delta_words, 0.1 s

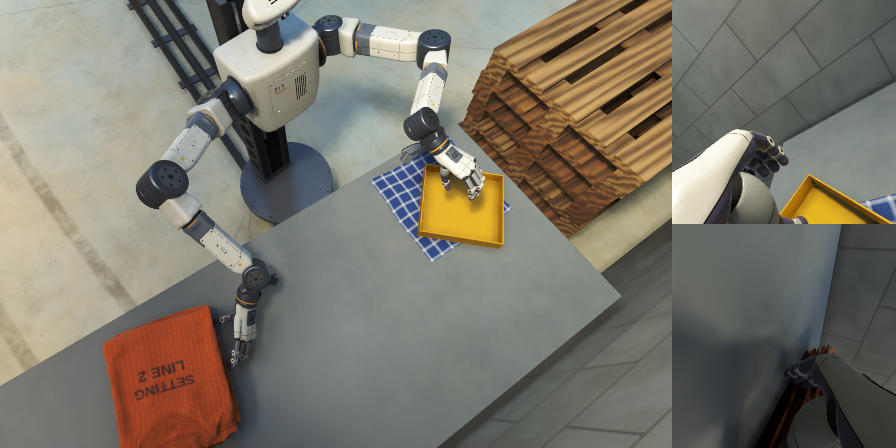R -284 1184 163, -74 58 -34, 48 11 -87, 96, tips 16 -13 122, 21 106 124, 4 106 125, -12 107 122, -38 123 86. L 365 1004 547, 32 91 -27, -70 42 58, 60, tips 15 -9 124, 21 -84 125, 4 -84 125, -12 -85 122, -28 -87 109. Base. Camera 2006, 2 91 40, 100 -2 0

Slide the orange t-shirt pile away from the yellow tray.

R left 7 near 6 tipaway 0t499501501i500500500m500500500r500500500l500501498 L right 0 open 1t500500500i500500500m500500500r500500500 B500500500
